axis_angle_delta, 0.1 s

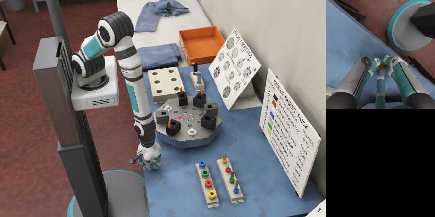R 264 -296 20, 1 0 -100, 24 97 0, 8, tips 0 -10 147, 10 -3 147, 7 10 148, -8 11 147, -11 -3 147. Base. Camera 245 -1310 1192, 7 77 -64, 99 -15 -6

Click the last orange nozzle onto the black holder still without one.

position: 0.3 0.1 1.1; gripper: 0.0; thumb: 0.0 1.5 -0.9; index: -1.9 0.6 -1.3; middle: -1.4 -2.0 -1.5; ring: 1.3 -1.7 -1.4; little: 2.1 0.7 -1.4
base: 0.0 0.0 0.0
